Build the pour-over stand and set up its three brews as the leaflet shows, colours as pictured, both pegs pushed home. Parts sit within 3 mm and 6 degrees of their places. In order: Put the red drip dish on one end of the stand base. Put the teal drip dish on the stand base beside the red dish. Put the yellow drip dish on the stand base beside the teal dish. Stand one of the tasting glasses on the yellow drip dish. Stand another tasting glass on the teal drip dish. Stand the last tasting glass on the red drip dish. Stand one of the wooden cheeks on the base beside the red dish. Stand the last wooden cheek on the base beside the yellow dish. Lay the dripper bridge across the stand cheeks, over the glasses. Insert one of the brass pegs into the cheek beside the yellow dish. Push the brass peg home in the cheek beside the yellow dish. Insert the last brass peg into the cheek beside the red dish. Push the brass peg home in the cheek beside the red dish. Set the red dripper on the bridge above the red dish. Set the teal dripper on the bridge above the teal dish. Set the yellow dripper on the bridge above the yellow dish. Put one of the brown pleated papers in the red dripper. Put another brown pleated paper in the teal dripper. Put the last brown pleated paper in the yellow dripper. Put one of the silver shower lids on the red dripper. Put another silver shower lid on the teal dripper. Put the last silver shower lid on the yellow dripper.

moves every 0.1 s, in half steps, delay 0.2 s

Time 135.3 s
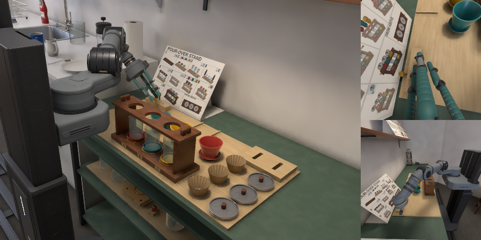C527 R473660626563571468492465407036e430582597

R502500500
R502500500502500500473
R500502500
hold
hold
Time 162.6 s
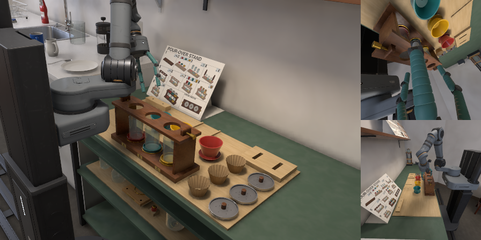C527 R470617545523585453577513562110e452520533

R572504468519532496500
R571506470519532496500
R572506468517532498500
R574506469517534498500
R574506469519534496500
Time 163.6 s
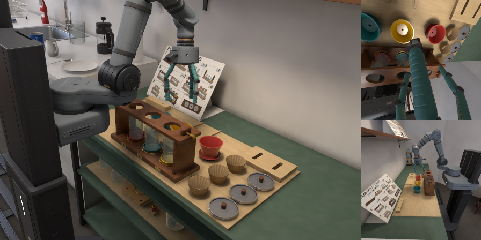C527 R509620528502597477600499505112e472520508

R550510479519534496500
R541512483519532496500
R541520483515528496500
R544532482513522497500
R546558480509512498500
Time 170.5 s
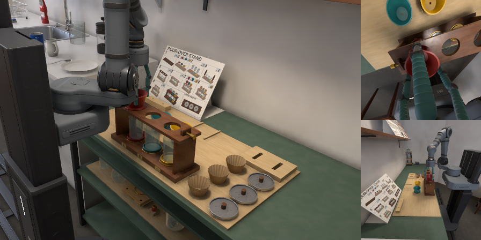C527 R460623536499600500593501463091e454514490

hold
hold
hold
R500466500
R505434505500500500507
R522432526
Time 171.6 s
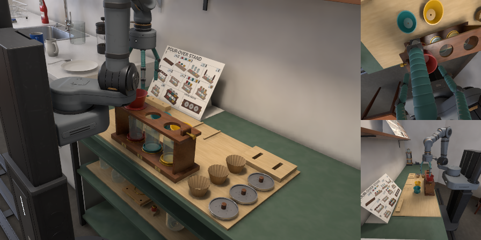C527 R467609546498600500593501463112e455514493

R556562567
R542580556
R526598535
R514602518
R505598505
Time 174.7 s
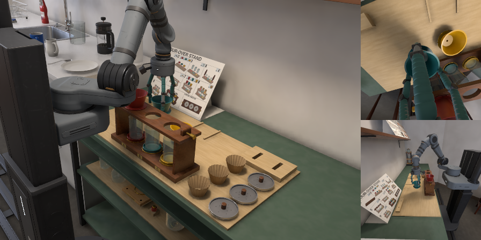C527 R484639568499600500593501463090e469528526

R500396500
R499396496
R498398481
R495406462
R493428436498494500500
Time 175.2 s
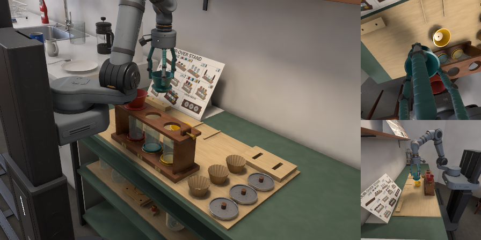C527 R484611567499600500593501463090e464519515

R490452415498490500500
R489480403498488500500
R488498396498488501500
R487510394498490501500
R489514394500490502500
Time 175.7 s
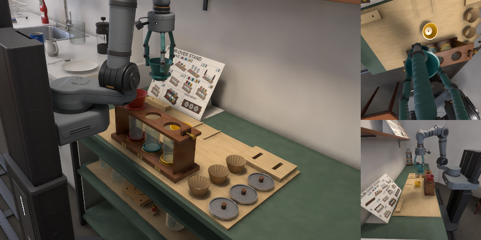C527 R482595552500600501595500468090e457514496

R488520398500488502500e469502416
R488530405498490501500e474502428
R492548432498494500500
R494560468
R498552491
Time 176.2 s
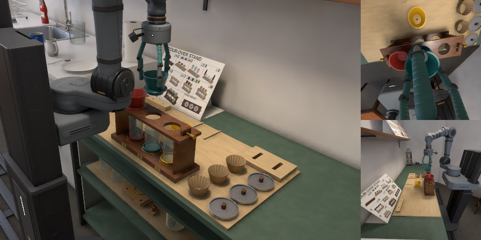C527 R479600522500600500598500479090e449514473

R500532498
R500516498
R500508498
R500504500
R500502502
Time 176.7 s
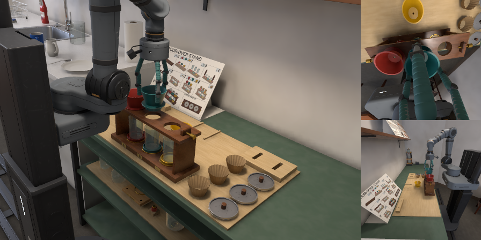C527 R478611518500600500598500480090e449514473

hold
hold
hold
R499522498
R497542497
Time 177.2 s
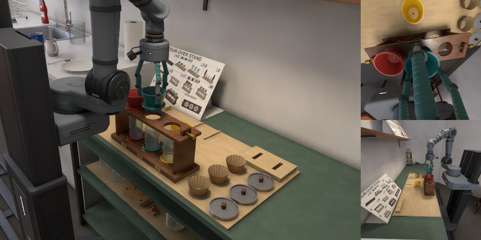C527 R478612518500600500598500480090e450514473

R496544499
R498532501
R498522500
R500514500
R500506500
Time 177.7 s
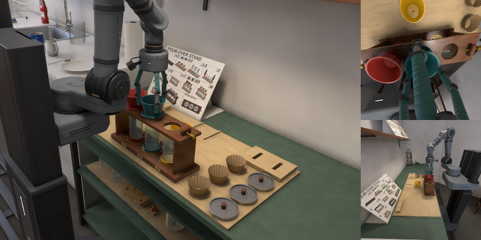C527 R478622518500600500598500480090e452514477

R500502500500500502500
hold
hold
R500500500500500500514
hold
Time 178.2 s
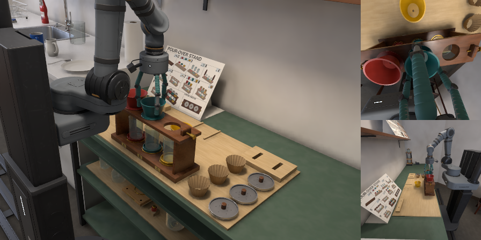C527 R478623518499600499598501480090e453515478

hold
hold
hold
hold
R500470500
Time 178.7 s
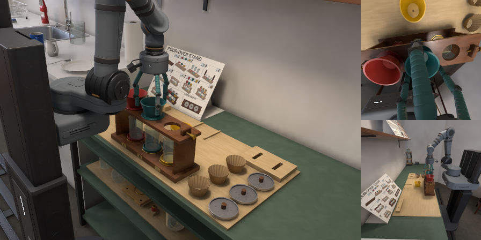C527 R478623518499600499598501480105e453515478

R503440503500500500507
R520436519500506498500
R540456539500512500500
R559490555500516502500
R569522564498518500500
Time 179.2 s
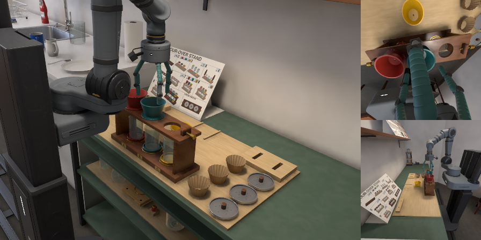C527 R480612520500600500597500477112e451514475

R570540567499520498500e564524582
R567548564500520498500
R560560556502518499500
R554572550502516499500
R542586539
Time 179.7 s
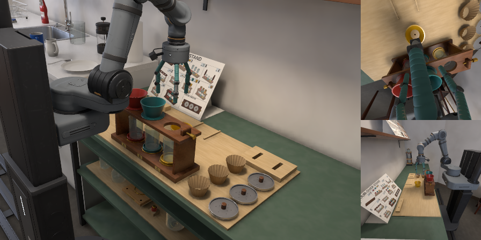C527 R497620537498600499592501461112e465519494

R528592527503504497500
R515586514
R507576506
R501556502
R500536500
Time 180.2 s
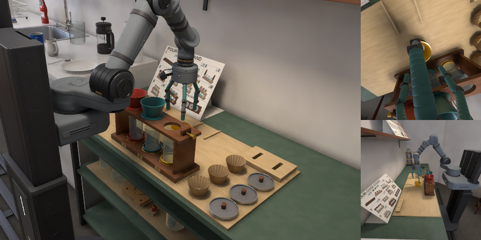C527 R506642544498600499589501455112e478529510

R500520500
R500512500
hold
R500502500
hold
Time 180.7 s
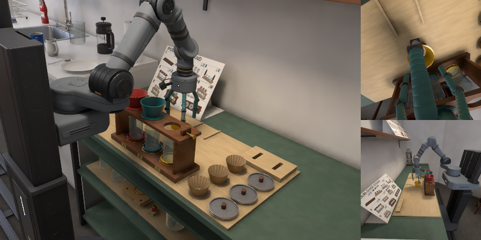C527 R506650545499600500589501455112e481533513

hold
R500528498e505520503
R502554499500500500471
R502560499
R502548500
R498528500
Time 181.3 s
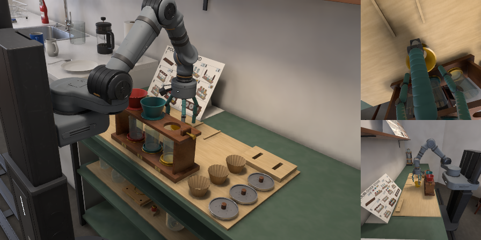C527 R506657545499600500589501455108e483537515

hold
R500502500
hold
hold
R500470500
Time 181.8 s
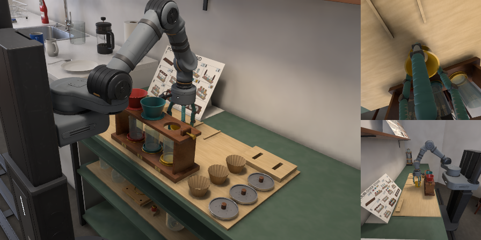C527 R506662545499600500589501455091e485541517

R500436500
R500408500
R500396500
R502392500
R502394500
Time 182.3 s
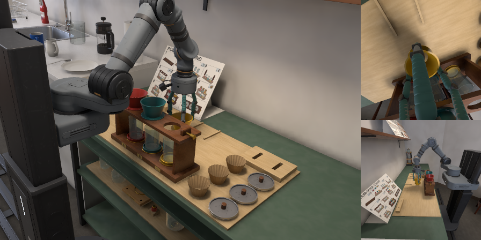C527 R506650544499600501589501455090e481534513

R499394496
R498394491
R496400476498498500500
R492406459498496500500
R488416441500492502500
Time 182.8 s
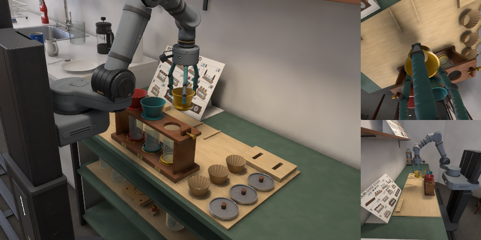C527 R506619543500600501589501455090e472522502

R483428426500486502500
R480446413498482501500
R480458405498482500500
R479466400498484501500
R477472400498484501500
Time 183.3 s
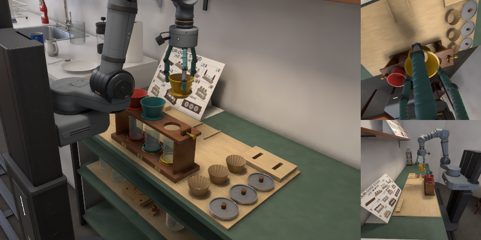C527 R502600524500600501594501466090e461516486

R480498405498484501500
R481528417498486501500
R488552448e490496473
R494564476
R496554493500500500500
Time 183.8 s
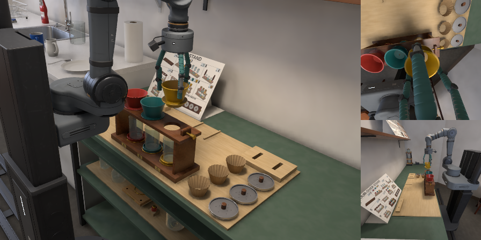C527 R497599502499600501598501479090e449515471

R500534500
R500516500
R500508500
R500504500
R500502500
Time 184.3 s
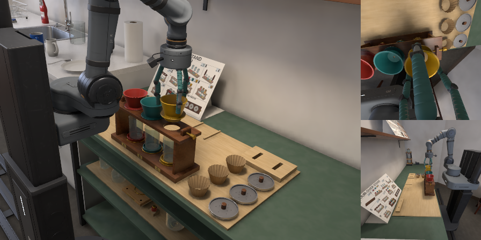C527 R496611499499600500598501479090e451515470

R500500500
hold
hold
R498520500
R496542501
R496544501
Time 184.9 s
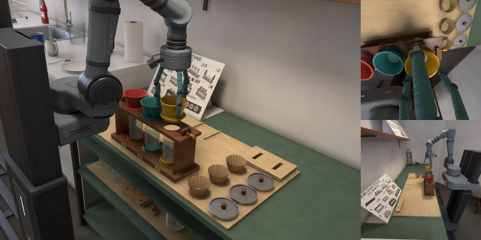C527 R497612499500600500598500479090e452515470

R500532500
R500522500
R500514500
hold
hold
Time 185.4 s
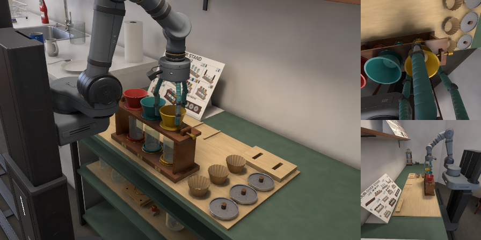C527 R496622499499600500598501479090e456515473

hold
R500500498500500500514
hold
hold
hold
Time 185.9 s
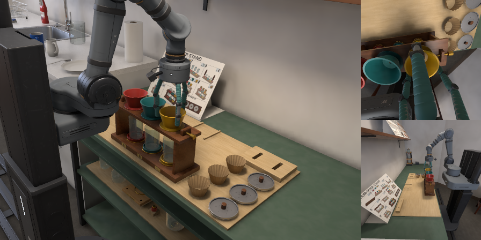C527 R496622499499600500598500479093e456515473

hold
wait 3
R500466500
R500434498500500500460
R510430484500506500460
R522444468500512500460
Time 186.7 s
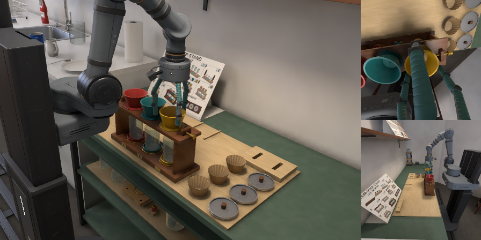C527 R496620499499600500598501479105e454515472

R532470454500524502460
R538492444498534501460
R542506436498538500460
R543508432498538500460
R543510432498538500460
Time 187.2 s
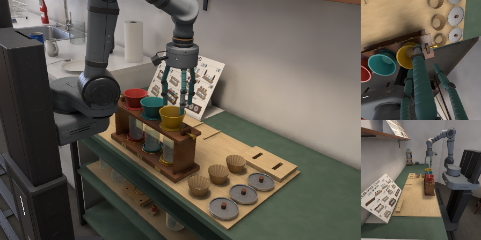C527 R502608490499600500593501464076e452515468

R542516436499536498460
R538522444499536498461
R533528450499536498500
R530542454499532498500
R529558456499524498500
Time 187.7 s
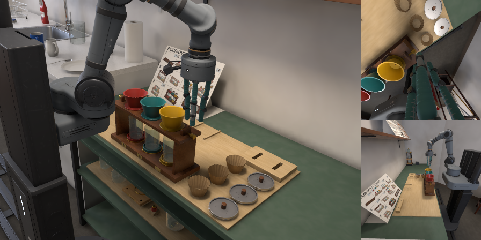C527 R514612473499600500575501434031e461517465

R523580464
R516598475
R509606490500500498500e552538488
R503604497e553542492
R498596500e548542497
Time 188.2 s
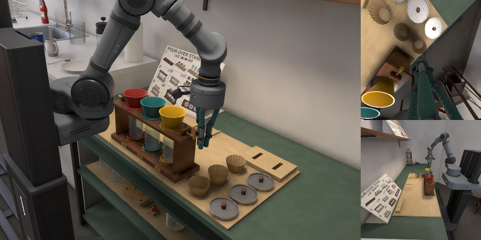C527 R521630463499600500562501422010e474522462

R499582504e547534503
R499558504
R500534502
R498518500
R498510500
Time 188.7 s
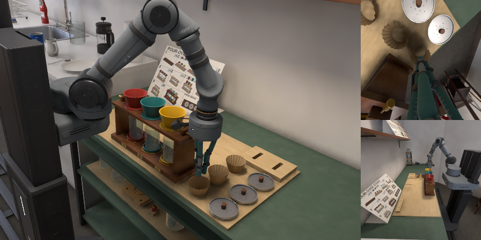C527 R521654462499600500562501421010e487532462

R500506500
hold
hold
hold
R500526500
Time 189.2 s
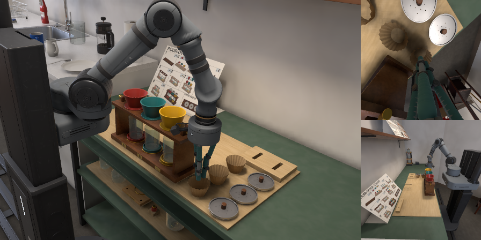C527 R521657462500600500562500422010e489534462

R500552500
R500558500
R500548500500500500515
R498528500
hold
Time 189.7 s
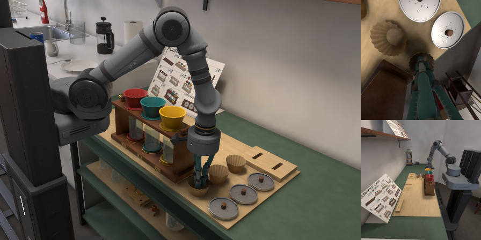C527 R521665462499600500562500422010e494540462

hold
hold
hold
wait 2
R502466500
R502428500
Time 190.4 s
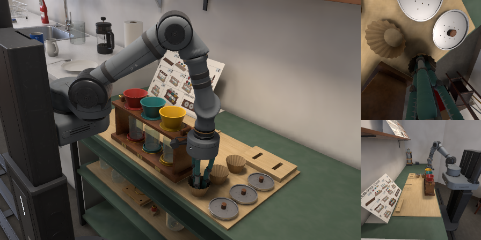C527 R521669462499600500562500422024e496542462

R500402500
R498396500
R500390500
R502390500
R500390500
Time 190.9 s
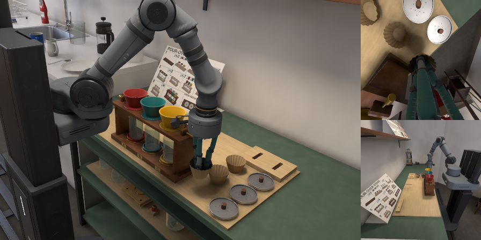C527 R521647462500600500562500422024e485530462

R500390500
R497390503
R494392509
R482398524
R467410541
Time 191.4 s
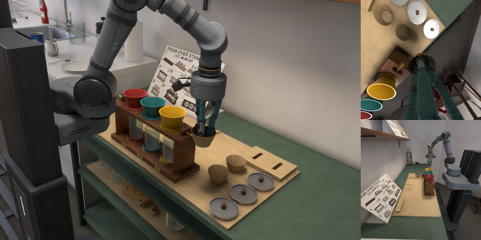C527 R521617463500600500562500422024e469519463

R452434562e447486514
R440460578
R432482584
R429496590
R429504590
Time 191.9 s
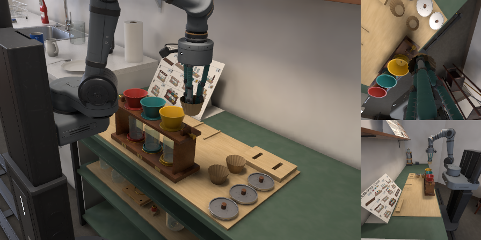C527 R511600475500600500562500422024e454515466

R429506590
R429504588e486502490
R431504588e501500486
R427506587e509500496
R427506589e515500508
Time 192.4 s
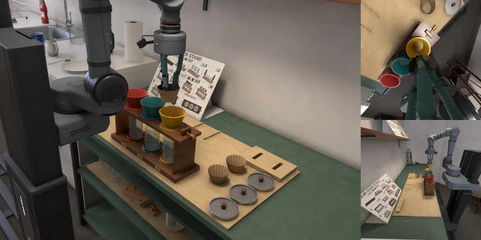C527 R492600498500600499562499422024e443514467

R428506592e518500519
R429504590
R427504587
R431508588
R443518575
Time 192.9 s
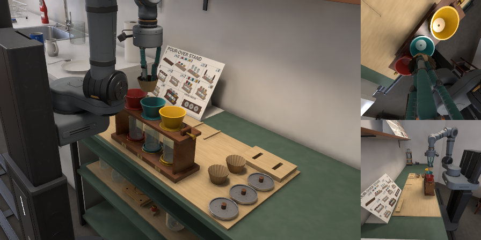C527 R471602523500600499562499422024e448514470

R456528555
R475530527
R490528508
R498520501
R500512500
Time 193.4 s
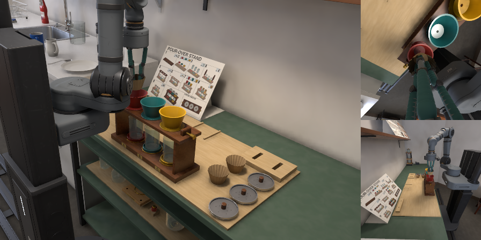C527 R459608537500600499562499422024e451515482

hold
R500502500
hold
hold
hold
R500530498
